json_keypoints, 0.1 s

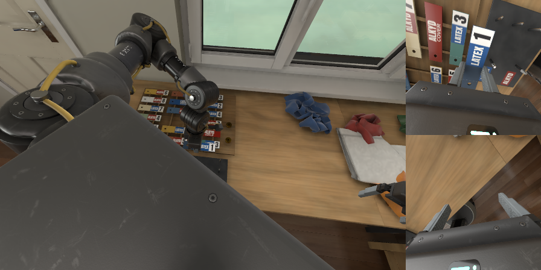R 517 -357 895, 0 0 -100, 0 -100 0, 110. L 324 262 826, 0 0 -100, -84 -55 0, 37. Head 40 60. Camera 101 43 1460, 38 32 -87, 64 -77 0
{"right": {"points": [516.8, -356.8, 1015.4, 516.8, -291.9, 895.3, 516.6, -421.9, 895.4]}, "left": {"points": [323.6, 262.3, 945.9, 299.9, 246.7, 825.9, 347.3, 277.9, 825.9]}, "head": [0.697, 1.049]}

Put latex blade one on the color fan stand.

{"right": {"points": [517.0, -357.2, 1015.2, 517.0, -292.1, 895.2, 516.8, -422.1, 895.2]}, "left": {"points": [306.0, 209.2, 942.8, 285.5, 195.9, 822.9, 325.7, 222.4, 822.7]}, "head": [0.695, 1.048]}
